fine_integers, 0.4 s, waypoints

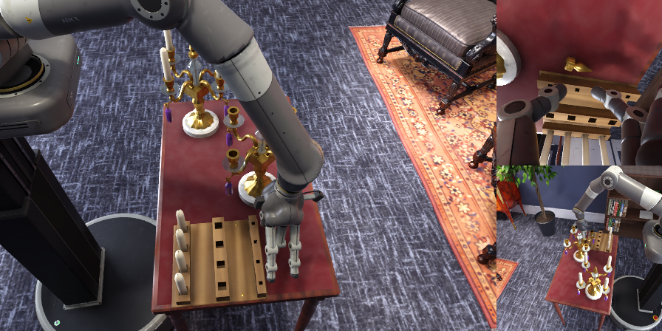R 570 -253 77, -17 0 -99, 5 -100 0, 37, tips 0 -32 176, 30 122 160, 0 29 178, -30 124 157. Base. Camera 421 -699 917, 12 62 -78, 98 -17 2
56974,-25313,7742,-31282,-739,2700,3710,0,-3157,17600,3034,12171,15967,0,2883,17776,-3034,12446,15673,0,0,0

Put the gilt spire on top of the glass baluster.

57303,-25431,2680,-31347,-1279,2743,3747,0,-3148,17609,3034,12630,15569,0,2940,17778,-3034,12435,15730,20,1,-1
